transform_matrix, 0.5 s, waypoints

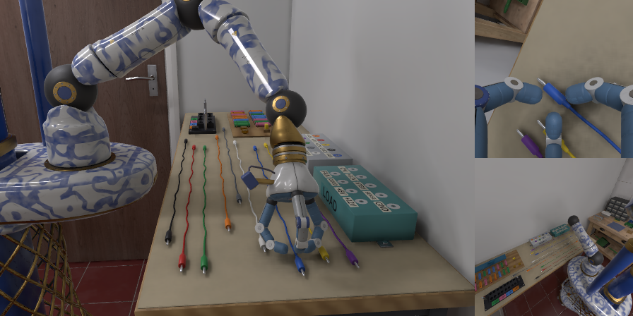R 506 -357 874, -1 -55 -84, 1 84 -55, 28, tips 0 -22 133, 19 11 133, -19 11 133. Base. Camera 366 -891 1215, 8 95 -31, 100 -8 0
matrix: -1.000 0.010 -0.008 0.506 0.013 0.838 -0.545 -0.357 0.001 -0.546 -0.838 0.874; gripper: 0.028; thumb: 0.000 -0.022 0.133; index: 0.019 0.011 0.133; middle: -0.019 0.011 0.133
base: 0.000 0.000 0.000

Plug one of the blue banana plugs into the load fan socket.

matrix: -1.000 0.010 -0.007 0.507 0.012 0.838 -0.546 -0.364 0.001 -0.546 -0.838 0.864
